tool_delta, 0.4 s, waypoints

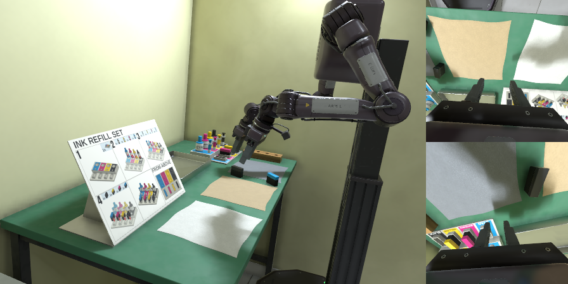R 144 407 1484, -26 95 17, -53 0 -85, 28. L 147 329 1102, -31 94 14, -40 0 -92, 55. Base. Camera 499, 2 25 97, 100 -9 0

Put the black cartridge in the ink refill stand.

R568591503505500514500 L500501500 B500500500
